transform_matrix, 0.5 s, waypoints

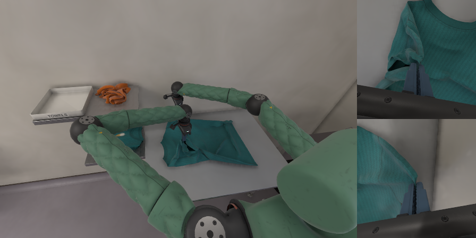R 960 239 177, 21 0 -98, 94 27 20, 3. L 665 221 156, -11 0 -99, 97 24 -11, 3. Base. Camera -29 343 966, 73 -9 -67, -11 -99 2
right matrix: -0.260 0.943 0.210 0.960 0.964 0.266 -0.002 0.239 -0.058 0.202 -0.978 0.177; gripper: 0.003
left matrix: -0.234 0.966 -0.111 0.665 0.972 0.235 -0.001 0.221 0.026 -0.108 -0.994 0.156; gripper: 0.003
base: 0.000 0.000 0.000

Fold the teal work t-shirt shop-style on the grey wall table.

right matrix: -0.260 0.942 0.211 0.959 0.964 0.267 -0.002 0.239 -0.058 0.203 -0.978 0.177; gripper: 0.000
left matrix: -0.330 0.935 -0.132 0.720 0.943 0.333 0.000 0.227 0.044 -0.124 -0.991 0.098; gripper: 0.001
